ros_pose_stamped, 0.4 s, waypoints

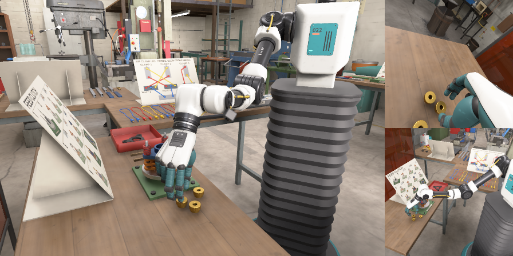R 677 -269 44, 0 0 -100, 100 5 0, 35, tips 15 22 124, 23 73 126, 6 72 125, -10 40 65, -22 39 59. Base. Camera 1135 -44 373, -87 -38 -33, -40 92 1
pose: {position: {x: 0.6774, y: -0.2694, z: 0.0442}, orientation: {x: -0.687, y: -0.726, z: -0.001, w: 0.000}}
gripper: {position: 0.0352}
thumb: {thumb_x: 0.0149, thumb_y: 0.0222, thumb_z: 0.1242}
index: {index_x: 0.0233, index_y: 0.0726, index_z: 0.1257}
middle: {middle_x: 0.0061, middle_y: 0.0722, middle_z: 0.1250}
ring: {ring_x: -0.0099, ring_y: 0.0401, ring_z: 0.0654}
little: {little_x: -0.0215, little_y: 0.0392, little_z: 0.0593}
base: {forward: 0.0000, left: 0.0000, turn_left: 0.000}

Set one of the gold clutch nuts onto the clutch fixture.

pose: {position: {x: 0.6773, y: -0.2703, z: 0.0356}, orientation: {x: -0.688, y: -0.726, z: -0.002, w: 0.000}}
gripper: {position: 0.0378}
thumb: {thumb_x: 0.0146, thumb_y: 0.0204, thumb_z: 0.1244}
index: {index_x: 0.0233, index_y: 0.0735, index_z: 0.1258}
middle: {middle_x: 0.0061, middle_y: 0.0731, middle_z: 0.1251}
ring: {ring_x: -0.0100, ring_y: 0.0402, ring_z: 0.0654}
little: {little_x: -0.0213, little_y: 0.0393, little_z: 0.0596}
base: {forward: 0.0002, left: 0.0000, turn_left: 0.000}
